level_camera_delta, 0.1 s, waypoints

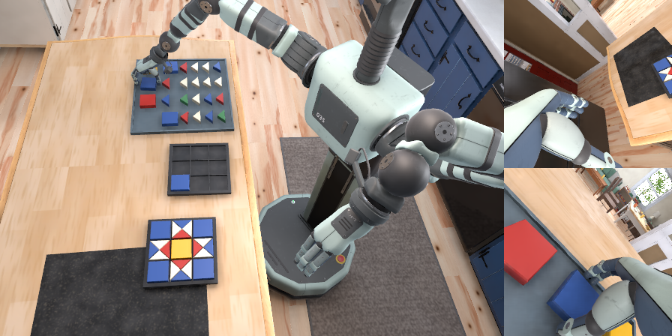R -316 998 1053, 0 100 -1, -100 0 -4, 65, tips 13 0 105, 20 78 105, 5 78 105, -9 34 55. L 172 608 253, 1 100 0, 82 0 57, 81, tips 13 10 103, 18 -89 104, 3 -89 105, -11 -90 102. Base. Camera 1021, 7 82 56, 100 -8 0

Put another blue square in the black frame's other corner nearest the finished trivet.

R500499500500501500490t500505500i500496500m500496500r500500500 L500494501500500501500 B500500500
